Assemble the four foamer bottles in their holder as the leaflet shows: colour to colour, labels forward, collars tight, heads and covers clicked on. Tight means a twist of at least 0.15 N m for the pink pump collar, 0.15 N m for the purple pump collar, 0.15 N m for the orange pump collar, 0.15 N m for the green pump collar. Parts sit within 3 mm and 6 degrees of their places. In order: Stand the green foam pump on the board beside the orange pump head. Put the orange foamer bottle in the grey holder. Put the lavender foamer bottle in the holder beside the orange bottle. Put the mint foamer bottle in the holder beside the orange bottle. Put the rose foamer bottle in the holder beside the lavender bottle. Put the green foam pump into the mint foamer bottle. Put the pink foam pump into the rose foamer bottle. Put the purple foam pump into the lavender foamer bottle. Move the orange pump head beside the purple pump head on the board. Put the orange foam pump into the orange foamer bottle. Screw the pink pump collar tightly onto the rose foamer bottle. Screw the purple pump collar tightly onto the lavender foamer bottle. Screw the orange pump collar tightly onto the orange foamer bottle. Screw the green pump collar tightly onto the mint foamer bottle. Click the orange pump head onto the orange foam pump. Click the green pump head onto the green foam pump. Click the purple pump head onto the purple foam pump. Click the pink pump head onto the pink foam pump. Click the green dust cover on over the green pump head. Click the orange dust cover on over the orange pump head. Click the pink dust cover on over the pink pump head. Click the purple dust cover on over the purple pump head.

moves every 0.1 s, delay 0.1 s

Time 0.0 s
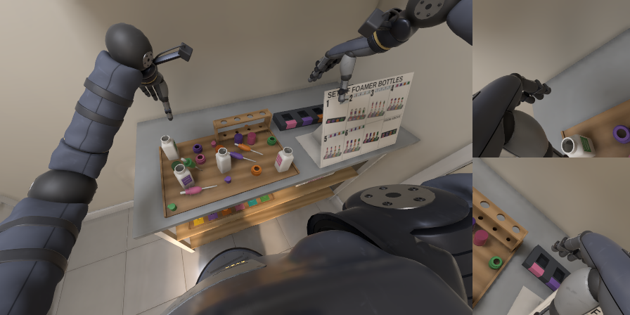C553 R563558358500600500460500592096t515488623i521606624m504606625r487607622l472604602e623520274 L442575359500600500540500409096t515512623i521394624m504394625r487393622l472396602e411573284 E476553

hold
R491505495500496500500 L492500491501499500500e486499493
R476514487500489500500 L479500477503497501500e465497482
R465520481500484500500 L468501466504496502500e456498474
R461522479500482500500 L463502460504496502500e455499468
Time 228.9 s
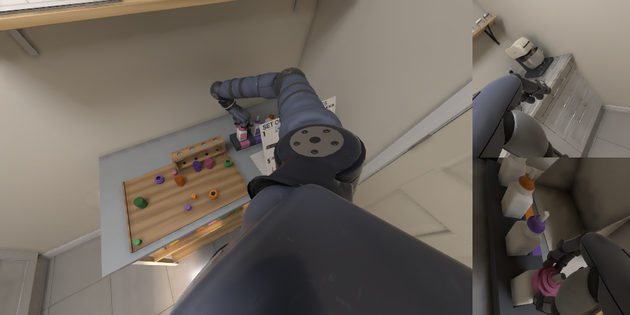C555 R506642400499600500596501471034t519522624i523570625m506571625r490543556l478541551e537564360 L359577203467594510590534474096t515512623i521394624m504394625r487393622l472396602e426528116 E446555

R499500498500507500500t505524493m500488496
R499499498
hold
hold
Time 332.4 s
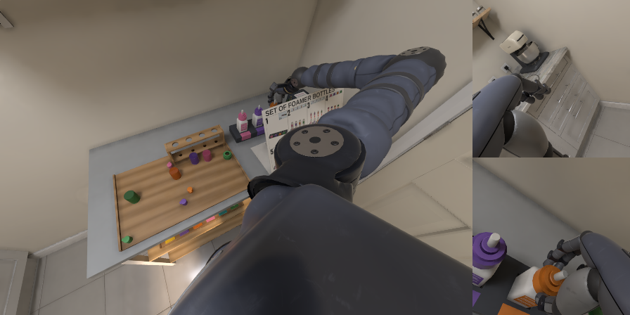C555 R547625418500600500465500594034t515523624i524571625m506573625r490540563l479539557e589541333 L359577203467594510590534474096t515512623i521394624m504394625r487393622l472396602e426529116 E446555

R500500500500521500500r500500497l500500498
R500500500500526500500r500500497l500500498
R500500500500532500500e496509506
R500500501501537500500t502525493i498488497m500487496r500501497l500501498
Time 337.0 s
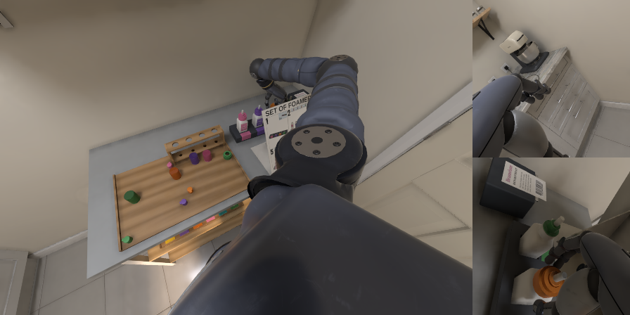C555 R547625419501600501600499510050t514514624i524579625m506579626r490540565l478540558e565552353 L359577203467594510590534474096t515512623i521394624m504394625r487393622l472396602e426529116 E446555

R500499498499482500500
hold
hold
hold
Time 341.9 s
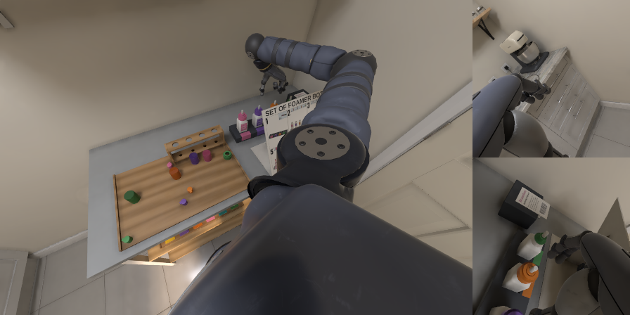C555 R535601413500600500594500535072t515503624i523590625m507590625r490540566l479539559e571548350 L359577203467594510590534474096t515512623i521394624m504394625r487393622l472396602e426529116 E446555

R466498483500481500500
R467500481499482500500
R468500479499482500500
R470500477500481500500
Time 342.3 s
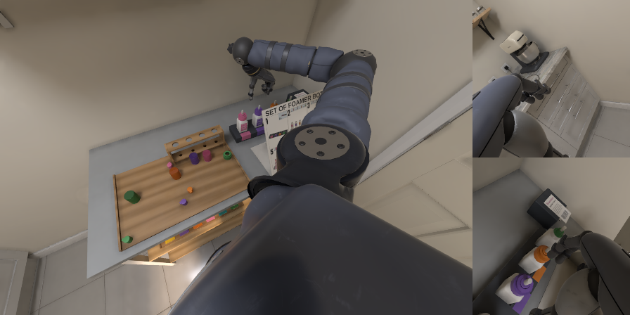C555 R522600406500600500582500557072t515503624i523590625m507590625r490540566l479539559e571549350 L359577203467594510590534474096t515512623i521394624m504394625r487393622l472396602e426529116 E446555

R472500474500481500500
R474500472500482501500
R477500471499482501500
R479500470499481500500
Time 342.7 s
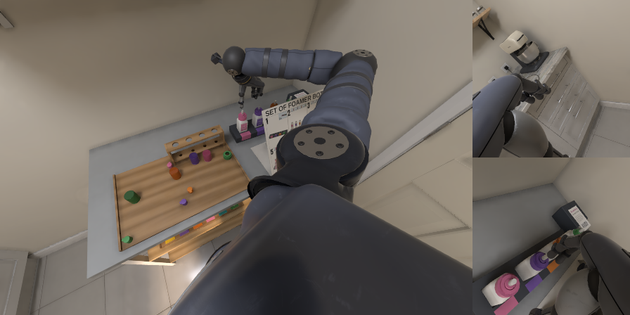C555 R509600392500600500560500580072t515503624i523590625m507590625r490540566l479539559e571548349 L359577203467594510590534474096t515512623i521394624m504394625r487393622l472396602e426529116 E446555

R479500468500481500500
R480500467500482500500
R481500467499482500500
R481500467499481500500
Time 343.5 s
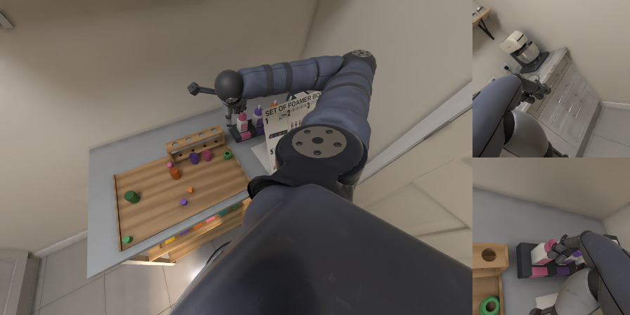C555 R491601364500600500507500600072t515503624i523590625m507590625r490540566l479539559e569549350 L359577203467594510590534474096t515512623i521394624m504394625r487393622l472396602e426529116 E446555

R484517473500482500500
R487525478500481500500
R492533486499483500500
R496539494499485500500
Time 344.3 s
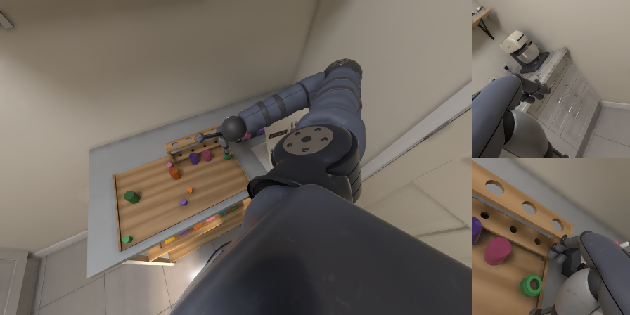C555 R486633357500600500471500596072t515503624i523590625m507590625r490540566l479539559e566555352 L359577203467594510590534474096t515512623i521394624m504394625r487393622l472396602e426529116 E446555

R504528516
R504512505
hold
hold
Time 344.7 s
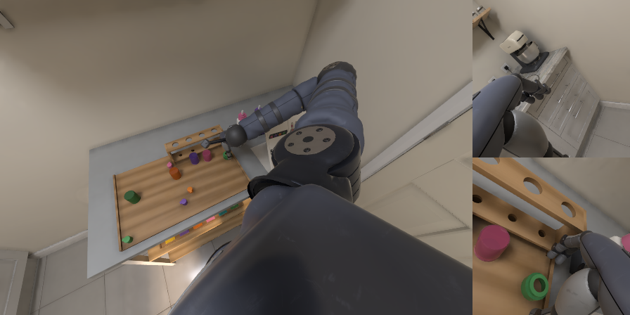C555 R487641361500600500471500596072t515503624i523590625m507590625r490540566l479539559e565556353 L359578203467594510590534474096t515512623i521394624m504394625r487393622l472396602e426529116 E446555

hold
hold
R500508501t500509500i500493500m500493500
R501517502t500514500i500487500m500488500
R501520502500499500500t500514500i500487500m500488500
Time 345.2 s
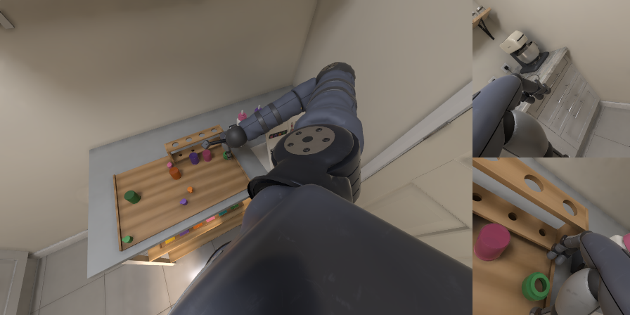C555 R487643361500600500471500596064t515507624i523586625m507586625r490540566l479539559e564557353 L359578203467594510590534474096t515512623i521394624m504394625r487393622l472396602e426529116 E446555

R501518500t500511500i500488500m500488500
R501513500t500510500i500489500m500489500
R500508500t500501500i500499500m500499500
Rt501511498i500495499m500496498r500500498l500500499
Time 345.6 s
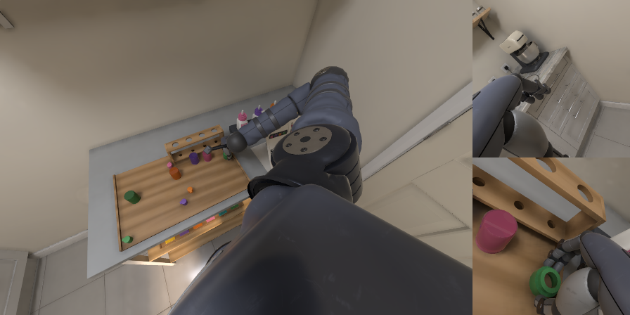C555 R487650361500600500470500596037t515520624i524572625m506572625r490540566l479539559e562560354 L359578203467594510590534474096t515512623i521394624m504394625r487393622l472396602e426529116 E446555

Rt502524494i499490498m499491497r500500497l500500497
R500501500t503530491i498485496m499486495
Rr500500497
Rt503530491i498483496m500484495r500500497l501500498
Rl501501498
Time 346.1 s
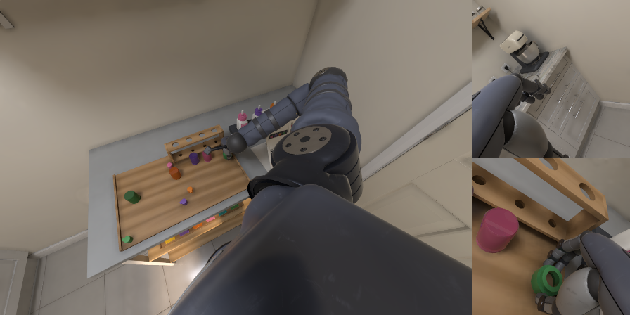C555 R487651361500600500470500596034t515523624i523571625m506572624r491540562l479539556e562560354 L359578203467594510590534474096t515512623i521394624m504394625r487393622l472396602e426529116 E446555

Rt502530490r499500497l500501498
Rt502529491i498484496l500500498
Rt502526492i498485496m500486496r500501497l500500498
Rt502524493i498486497m500487497l500501498
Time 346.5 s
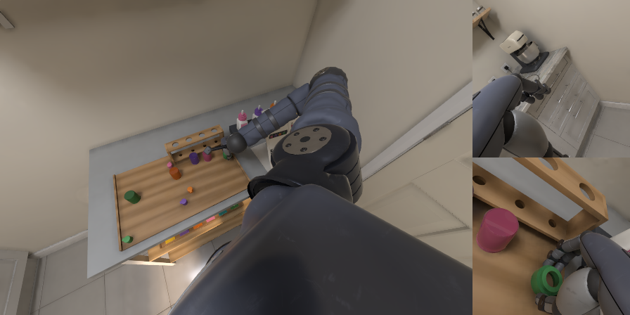C555 R487650361500600500470500596033t515523624i524571625m506571625r490540559l479540553e562560354 L359578203467594510590534474096t515512623i521394624m504394625r487393622l472396602e426529116 E446555

R500498500t502522494i498488497m500488497r500501498
R501486500t502521494m500489496l500501499
R500471500t501520495i498489497m500489496r499501499l500501499
R500458500t501519495m500490496
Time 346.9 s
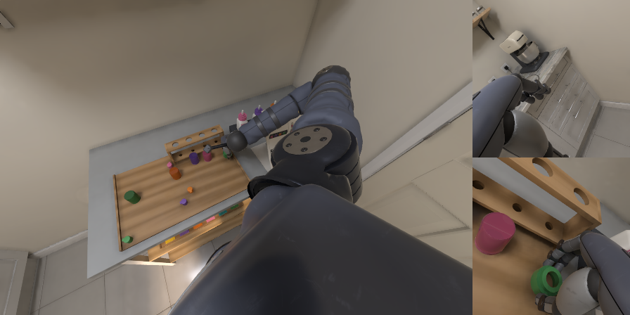C555 R487644361500600500470500596034t515522624i524571625m506571625r490541557l478542552e564557352 L359578203467594510590534474096t515512623i521394624m504394625r487393622l472396602e426529116 E446555

R500450500m500491497r500501499
R500447500t502521495i499490498r500501499
R501447501t502523494i499489497m500490497
R505448506t502524493i499488497m500489496
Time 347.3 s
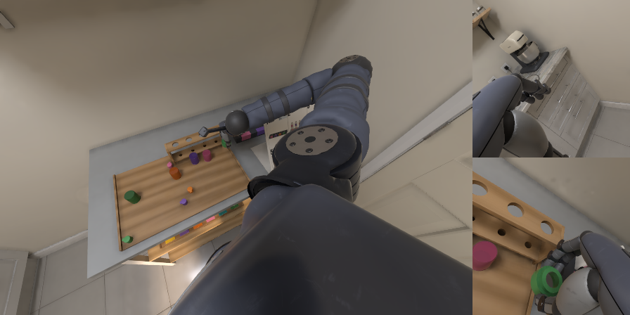C555 R487621361500600500471499596034t515522624i524571625m506571625r490543556l478542551e572550349 L359578203467594510590534474096t515512623i521394624m504394625r487393622l472396602e426529116 E446555

R510451512
R518462523e526491481
R526474533t502524493m500489497
R532487539
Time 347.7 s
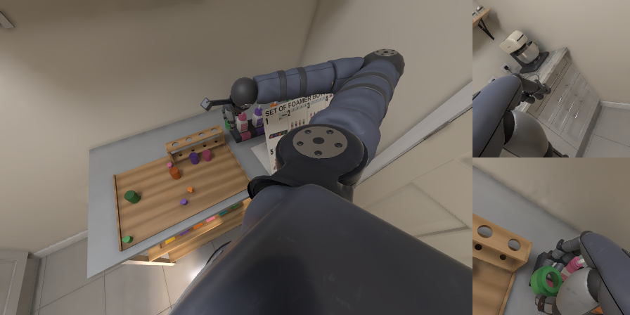C555 R495604371500600500470500596034t515522624i524570625m506571625r490543556l478542551e583545340 L359577203467594510590534474096t515512623i521394624m504394625r487393622l472396602e426529116 E446555

R534496542
R534499543
R534499542
R534500542e508499490
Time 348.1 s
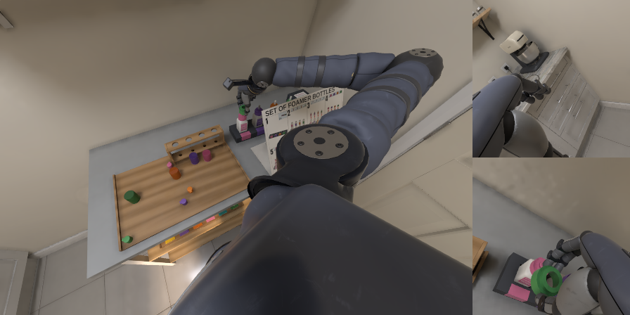C555 R510603389500600500470500596034t515522624i524571625m506571625r490543556l478542551e590541332 L359577203467594510590534474096t515512623i521394624m504394625r487393622l472396602e426529116 E446555

R534500541
R537500539t502523494
R539500537
R542500534
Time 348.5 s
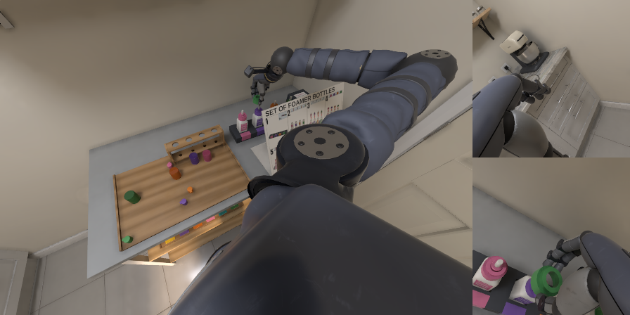C555 R526603406500600500470500595034t515522624i524571625m506571625r490543556l478542551e592541329 L359578203467594510590534474096t515512623i521394624m504394625r487393622l472396602e426529116 E446555

R545500530
R547500525t502522494i498489497e505501493
R549500521e506504492
R550501520e504504495
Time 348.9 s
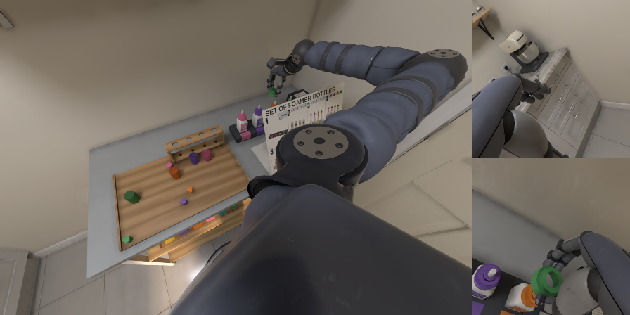C555 R547603418500600500470500596034t515522624i524571625m506571625r490543556l478542551e594541327 L359577203467594510590534474096t515512623i521394624m504394625r487393622l472396602e426529116 E446555

R549505519e502506498
R544516517
R536527514
R521534508
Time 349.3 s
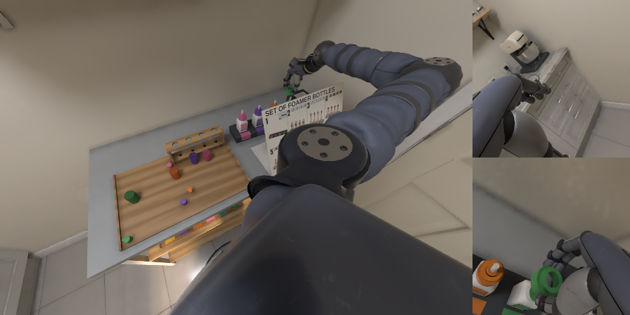C555 R566610425499600500470500596034t515522624i524571625m506571625r490543556l478542551e594544328 L359577203467594510590534474096t515512623i521394624m504394625r487393622l472396602e426529116 E446555

R508533503
R501520500
hold
hold
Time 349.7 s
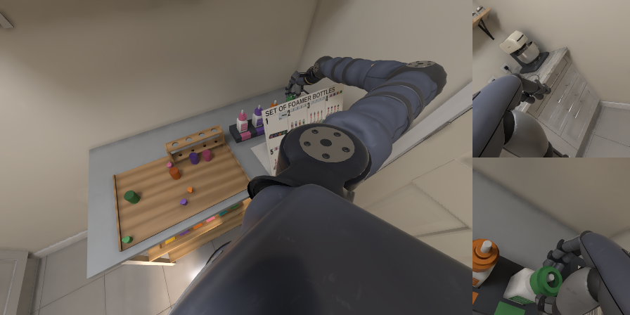C555 R568619426500600500470500596034t515522624i524571625m506571625r490543556l478542551e592546329 L359577203467594510590534474096t515512623i521394624m504394625r487393622l472396602e426529116 E446555

R500499500
hold
R499501502500500499500
R498502503
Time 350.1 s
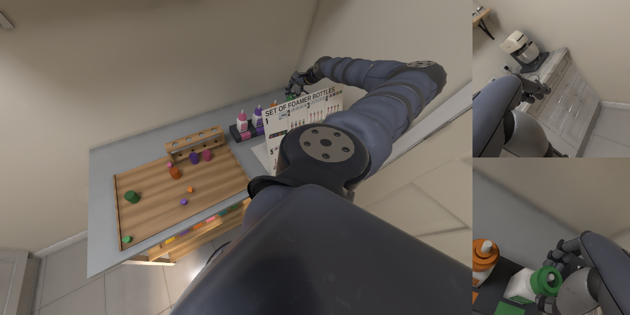C555 R568619426500600500470500596034t515522624i524571625m506571625r490543556l478542551e592546330 L359577203467594510590534474096t515512623i521394624m504394625r487393622l472396602e426529116 E446555

R498504502500500499500
R499505500
R500505499
R501504499
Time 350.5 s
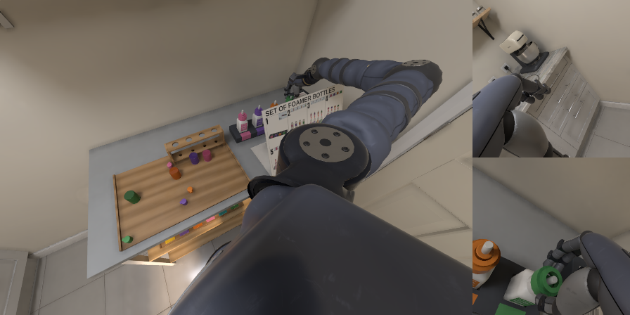C555 R568621427501600500470500596034t515522624i524571625m506571625r490543556l478542551e591546331 L359577203467594510590534474096t515512623i521394624m504394625r487393622l472396602e426529116 E446555

R500503500
hold
R499501500
R499502500
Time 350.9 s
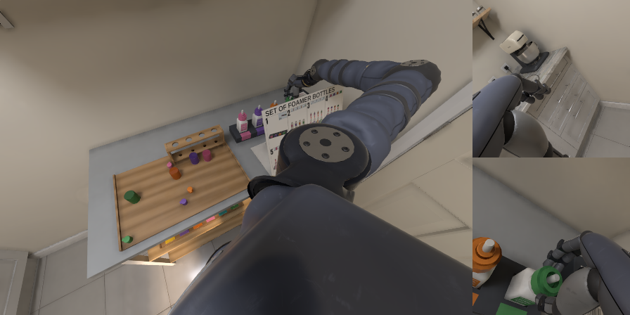C555 R568622427501600500471500596034t515522624i524571625m506571625r490543556l478542551e591546331 L359577203467594510590534474096t515512623i521394624m504394625r487393622l472396602e426529116 E446555

hold
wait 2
R500500500
hold
R500502500
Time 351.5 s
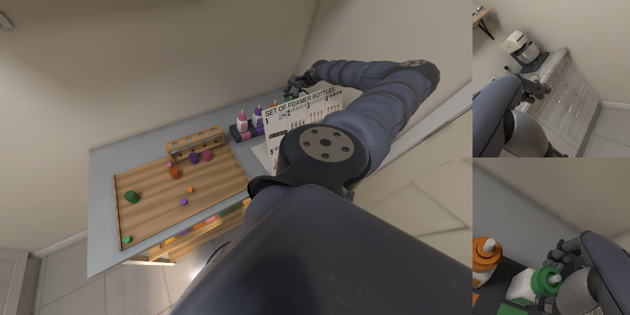C555 R568622427501600500470500596034t515522624i524571625m506571625r490543556l478542551e591546332 L359577203467594510590534474096t515512623i521394624m504394625r487393622l472396602e426529116 E446555

R500504500500502500500
R500503500500511500500
R500502499500521500500
R500502499500526500500e497492503
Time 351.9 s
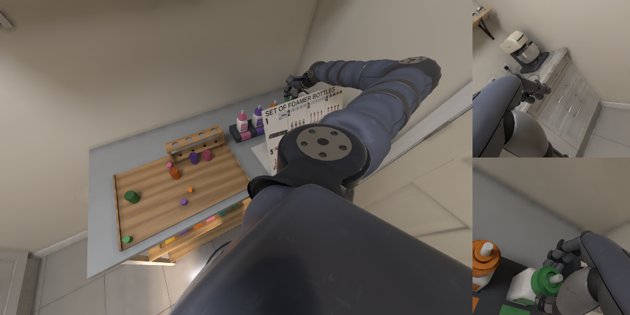C555 R568623427501600500486500599034t515522624i524571625m506571625r490543556l478542551e590543332 L359577203467594510590534474096t515512623i521394624m504394625r487393622l472396602e426529116 E446555

R500502500500530500500t502523493i498488497m501489496
R500502500500534500500
R500502500500537499500
R500501500500541499500t503525493i498487497
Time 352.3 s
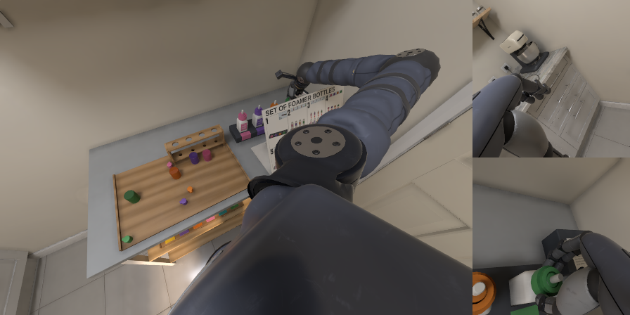C555 R568623427501600500535500594034t514522624i524571625m507572625r490543556l478542551e587543336 L359577203467594510590534474096t515512623i521394624m504394625r487393622l472396602e426529116 E446555

R500501500500545499500t503526493i498486497m499488497
R500502501500547500500m499487496
R500502500500547500500
R500501500500546499500t503525493m500488496
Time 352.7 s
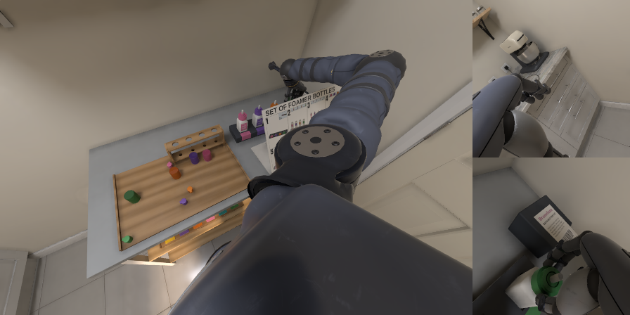C555 R568623427500600500587500550034t515522624i524571625m506571625r490543556l478542551e578547345 L359577203467594510590534474096t515512623i521394624m504394625r487393622l472396602e426529116 E446555

R500501500500546499500t503524494i498487497
R500502500500545499500t503523494i498488497m500489497e457515526
R500501500500542499500t503522494m500490497
R500501500500526500500i498489497
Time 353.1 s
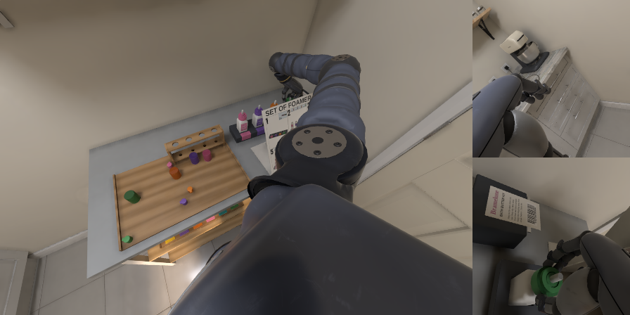C555 R568623427501600500599499486034t514522624i524570625m506571625r490543556l478542551e560554355 L359577203467594510590534474096t515512623i521394624m504394625r487393622l472396602e426529116 E446555

R500501499499509500500
hold
hold
R501501500t502518496i499491498m500492498
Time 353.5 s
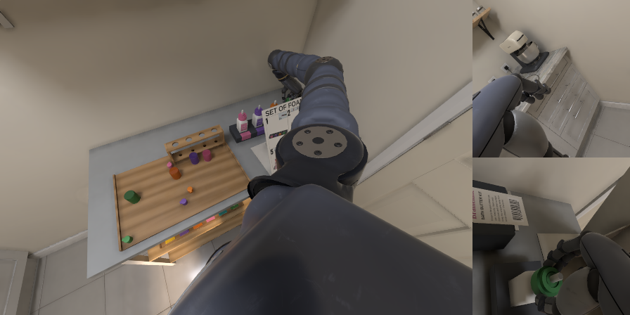C555 R567624427501600500597499478034t515522624i523571625m506571625r490543556l478542551e557555356 L359577203467594510590534474096t515512623i521394624m504394625r487393622l472396602e426529116 E446555

Rt501506499i499497499m500497499
Rt500499500i500501500m500501500
Rt500498500i500502500m500502500
Rt500497500i500503500m500503500
R500501500t500496500i500504500m500504500
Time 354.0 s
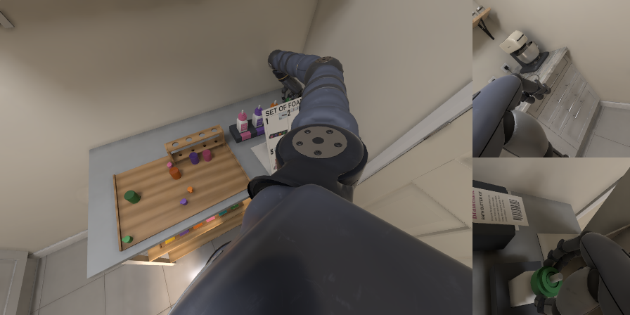C555 R568624427501600500597499478038t515520624i524572625m506573625r490543556l478542551e557555356 L359577203467594510590534474096t515512623i521394624m504394625r487393622l472396602e426529116 E446555

Rt500494500i500506500m500506500r500500503l501498503
Rt500496500r500499504l500499503
Rr500498507l501498505
Rr500499504l500499503
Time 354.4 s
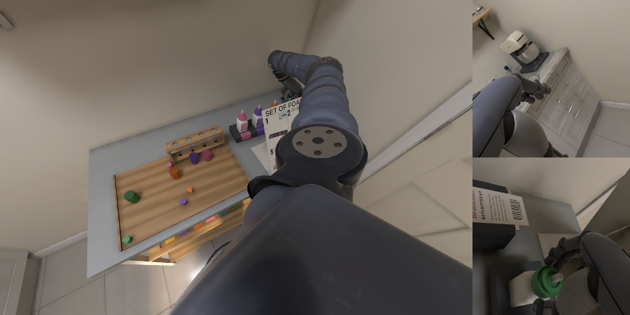C555 R568624427501600499598499478050t515514624i524578625m506579625r490542559l478541554e557555356 L359577203467594510590534474096t515512623i521394624m504394625r487393622l472396602e426529116 E446555

R500500500500497500500r500501503
R500500500500482500500r500500502l500500502
R501500500500466500500r500500502
R501499499500457501500
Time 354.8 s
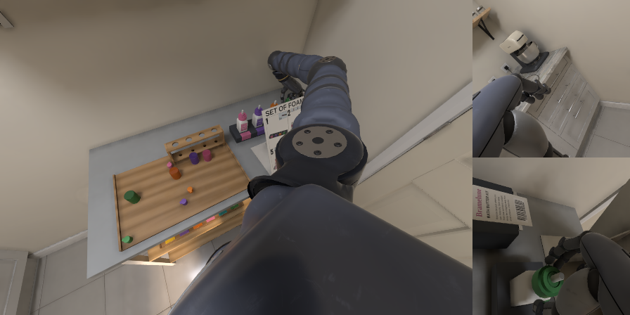C555 R568624427502600500600498497050t515514624i524579625m506579625r490541564l478540557e566552352 L359577203467594510590534474096t515512623i521394624m504394625r487393622l472396602e427529116 E446555

R501499499500453501500r500500502l500500502
R500500499500451501500r500499501
R499500500500451501500r500499501e535488472
R500500500500451501500
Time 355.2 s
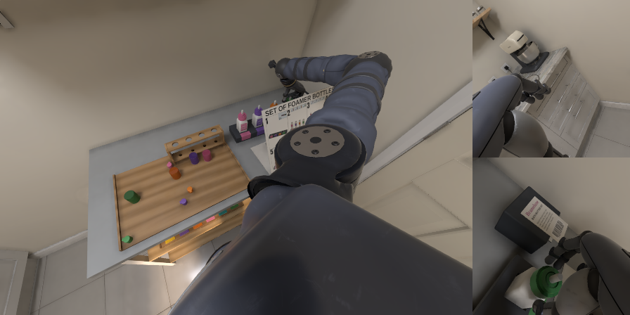C555 R568624427501600500583499556050t515514624i524579625m506579625r490541566l478540559e578547344 L359577203467594510590534474096t515512623i521394624m504394625r487393622l472396602e426529116 E446555

R500500500500451501500l501499500
R501500500500458501500
R501500500501466501500
R501500501501471501500
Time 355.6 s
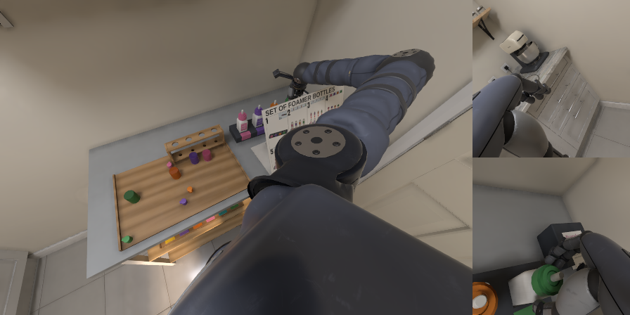C555 R567624427501600500527500596050t515514624i524579625m506579625r490540566l479539559e588543335 L359577203467594510590534474096t515512623i521394624m504394625r487393622l472396602e426529116 E446555

R501499501500473501500
R501499501500474500500
R501499501500474500500e505517496
R501500500500474500500
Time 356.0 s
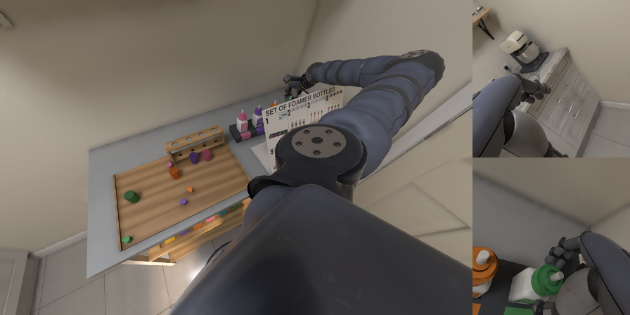C555 R568624427500600500480500598050t515514624i524579625m506579625r490540566l479539559e591545332 L359577203467594510590534474096t515512623i521394624m504394625r487393622l472396602e426529116 E446555

R500501500500472500500
R500501500500469500500
R499500501500466500500
R499499501501473500500
